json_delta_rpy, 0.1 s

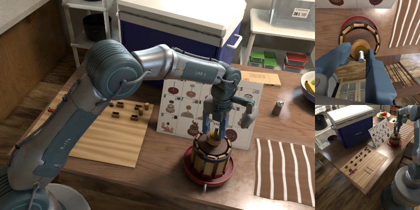R 365 -562 980, -7 -12 -99, -46 -87 14, 43. Base. Camera -298 -365 1706, 74 4 -67, 7 -100 2

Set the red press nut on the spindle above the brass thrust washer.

{"arm": {"position": {"x": 0.0, "y": -0.1, "z": 8.9}}}
